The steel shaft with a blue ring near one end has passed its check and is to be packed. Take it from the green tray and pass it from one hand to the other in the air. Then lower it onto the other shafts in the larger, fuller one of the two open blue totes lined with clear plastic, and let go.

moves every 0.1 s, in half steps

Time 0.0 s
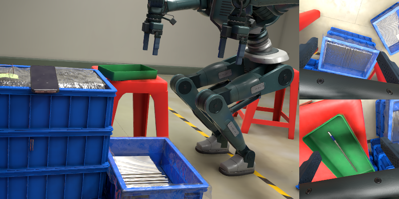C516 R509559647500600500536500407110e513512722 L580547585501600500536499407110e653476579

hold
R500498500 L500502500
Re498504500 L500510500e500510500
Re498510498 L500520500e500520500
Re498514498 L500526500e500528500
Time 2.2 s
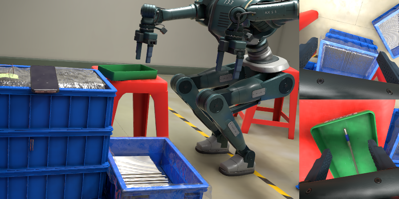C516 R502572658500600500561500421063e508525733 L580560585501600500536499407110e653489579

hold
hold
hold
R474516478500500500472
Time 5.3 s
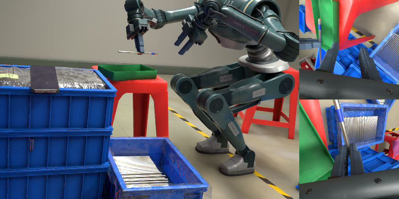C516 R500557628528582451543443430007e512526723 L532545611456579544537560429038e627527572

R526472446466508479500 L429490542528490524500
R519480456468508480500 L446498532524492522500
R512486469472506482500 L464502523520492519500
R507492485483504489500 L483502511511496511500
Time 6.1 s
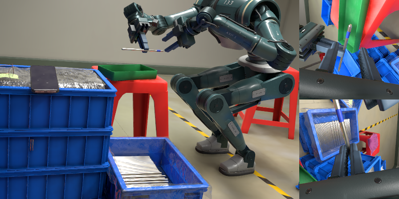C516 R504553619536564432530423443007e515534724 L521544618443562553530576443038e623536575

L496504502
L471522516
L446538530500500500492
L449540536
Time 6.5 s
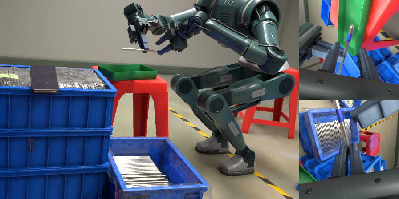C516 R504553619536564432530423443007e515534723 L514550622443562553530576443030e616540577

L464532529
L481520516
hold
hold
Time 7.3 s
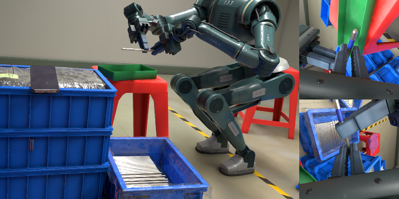C516 R504554619536564432530423443007e515534723 L510553625443562553530577443007e611544580

hold
hold
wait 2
R500498502500498500527
hold
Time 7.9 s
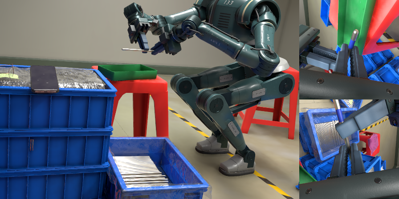C516 R504553619536564432530423443013e515534723 L510553625443562553530576443007e611544580

hold
R500500500
hold
L500498500
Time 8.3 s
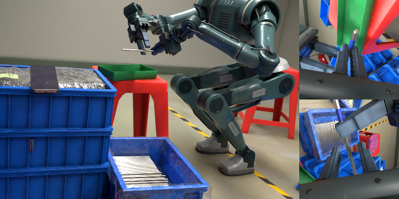C516 R504553619536564432530423443034e515533723 L510553625443562553530576443007e611544580

R497492508500500500526 L503500488496500498500
R488476525 L507504463488502495500
R479462542 L511514437479506492500
R476454548 L513526415471506490500
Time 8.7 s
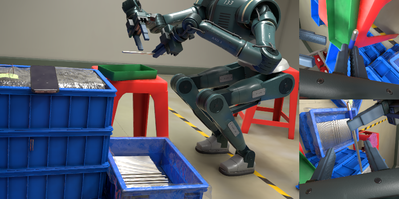C516 R501547626536564432530423443058e513532727 L512555615447571547532568434007e612541578

R476458546 L517536406469506488500
R481464538 L517548406469506486500
R488476525 L515560413469506486500
R495490510 L516568419469506486500
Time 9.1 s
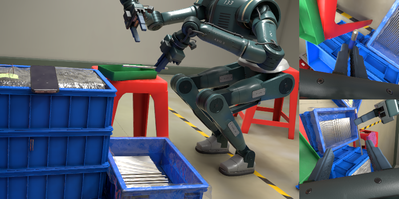C516 R497541633536564432530423443060e510529733 L515565597456583533534550420007e613537576

L514574427467506489500
L513580433467506489500
L511586439469506486500e494502502
L512588445469506486500
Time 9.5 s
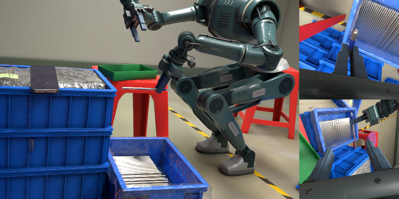C516 R497540633536564432530423443060e510529733 L518585580467594512533523409007e612538577

L510590453469506488500
L509594461471506490500
L507594465477506492500
L506594473485504493500
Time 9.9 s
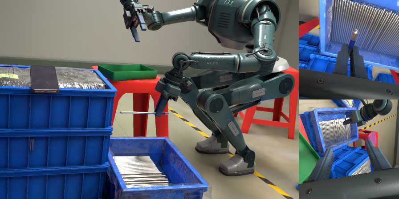C516 R497540633536564432530423443060e510529733 L520606572475597495530503405007e609543579

L506596479492502497500
L505598484
L503592490498500500500
L502580494
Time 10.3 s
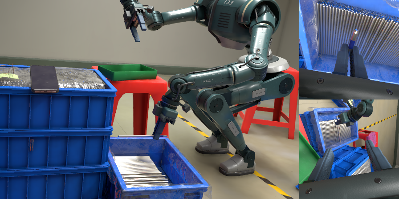C516 R497540633536564432530423443060e510529733 L521627569476597493529500404007e605550585

L502564496
L500546498
L500528500
hold
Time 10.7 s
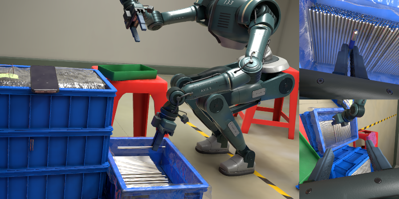C516 R497540633536564432530423443060e510529733 L521636568476597493529500404007e602554589

hold
hold
hold
L496536498
L492570497
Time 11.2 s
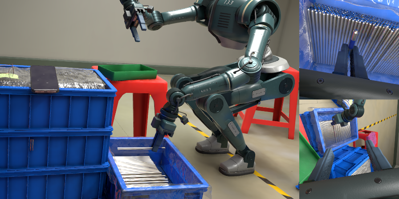C516 R497540633536564432530423443060e510529733 L520639568476597493530500404007e600555591

L494574500498498500500
L496556498
L498542498
L500526498
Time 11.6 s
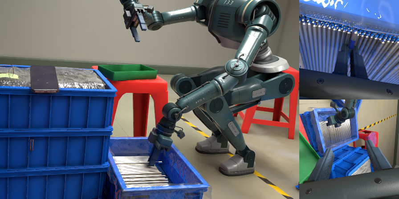C516 R497540633536564432530423443060e510529733 L519653568476597492530500405007e591560599

L500512498
L500504500
hold
hold
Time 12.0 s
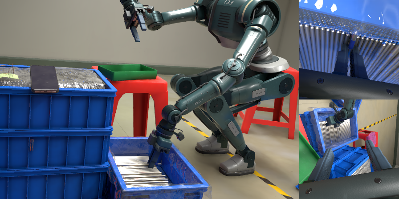C516 R497540633536564432530423443060e510529733 L519654568476597492530500405007e589560601

hold
L502502500
L502500500500500500510
hold
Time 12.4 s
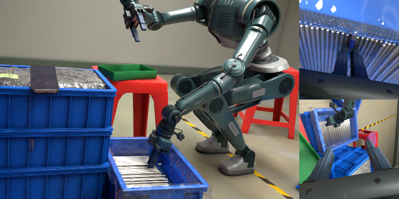C516 R497540633536564432530423443060e510529733 L519654568476597492530500405012e590560600

hold
hold
L500498500500500500507
L500480500
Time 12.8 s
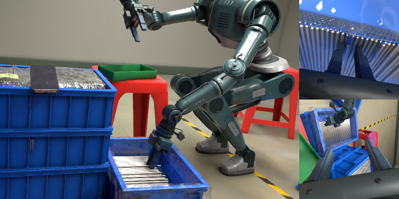C516 R497540633536564432530423443060e510529733 L519654568476597492530500405021e590560600

L498454502500500500536
L502426502502500500500e550474448
L504408504e554464444
L506398504e552460450
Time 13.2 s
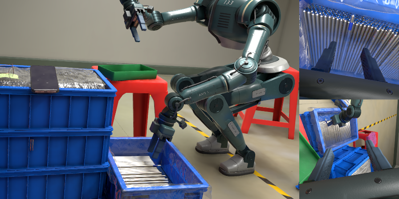C516 R497540633536564432530423443060e510529733 L520639568476597492530500405050e600555590

L510398505e545460456
L514396505
L517400507
L517416507
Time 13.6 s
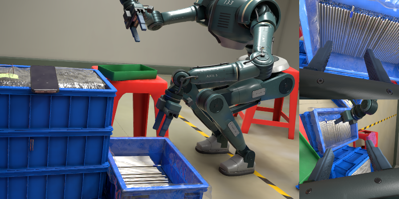C516 R497540633536564432530423443060e510529733 L523616569476597492530499405060e610546581

L514438505
L508466501
L502490500
hold
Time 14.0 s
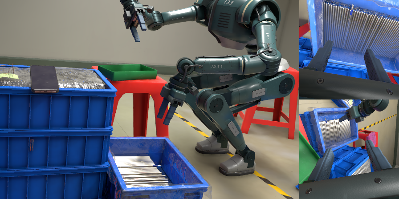C516 R497540633536564432530423443060e510529733 L525608570476597492530500405060e613543579

hold
L500500500
hold
hold
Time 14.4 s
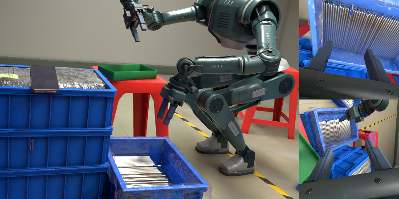C516 R497540633536564432530423443060e510529733 L525608570476597492530500405060e613543579

hold
hold
hold
hold
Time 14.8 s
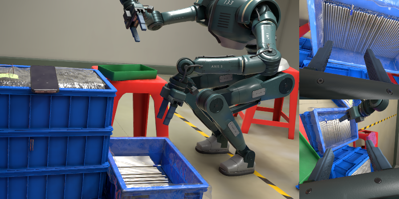C516 R497540633536564432530423443060e510529733 L525608570476597492530500405060e613543579

hold
hold
hold
hold
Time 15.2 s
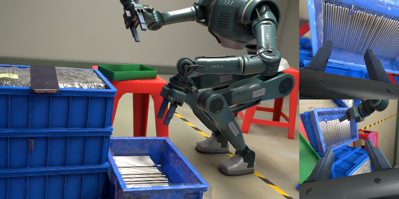C516 R497540633536564432530423443060e510529733 L525608570476597492530500405060e613543579

hold
hold
hold
hold
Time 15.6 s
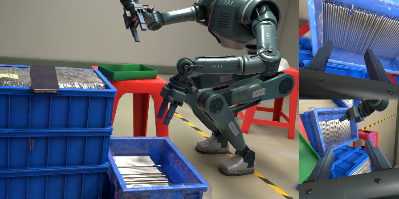C516 R497540633536564432530423443060e510529733 L525608570476597492530500405060e613543579

hold
hold
hold
hold
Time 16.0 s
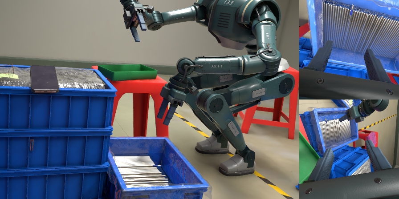C516 R497540633536564432530423443060e510529733 L525608570476597492530500405060e613543579

done
